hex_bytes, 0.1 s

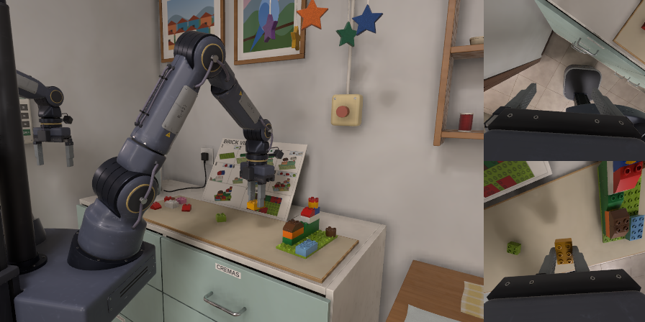R 46 288 936, -1 100 0, 64 0 -77, 30. L -646 188 1061, 0 100 0, 98 0 -21, 110. Base. Camera 400, 0 17 99, 100 0 0

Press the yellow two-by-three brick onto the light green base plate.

8909437E47FE7F77C2FEE800800800800800800000800800800
